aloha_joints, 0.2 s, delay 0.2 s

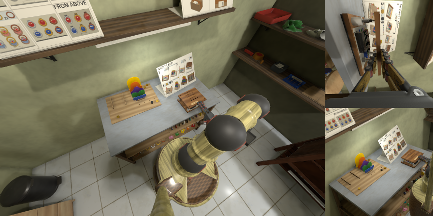R joints 83 20 71 86 -74 -90 92, 348 -400 78, 99 -15 1, -1 0 100, 11. Torso joints 196. Base. Camera 33 151 874, 47 -26 -85, -49 -87 0
[1.452, 0.356, 1.244, 1.503, -1.300, -1.571, 1.603, 0.09, 0.196, 0.000, 0.000, 0.000]

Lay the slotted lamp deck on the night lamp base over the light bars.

[1.452, 0.377, 1.246, 1.486, -1.300, -1.579, 1.599, 0.00, 0.196, 0.000, 0.000, 0.000]
